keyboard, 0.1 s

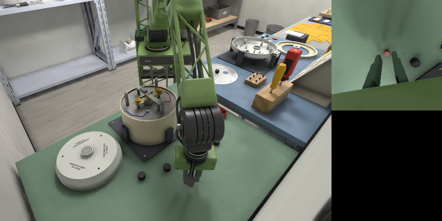R 81 567 325, 0 100 0, -100 0 1, 26. Base. Camera 585, 0 66 75, 100 0 0

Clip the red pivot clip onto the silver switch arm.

> f3
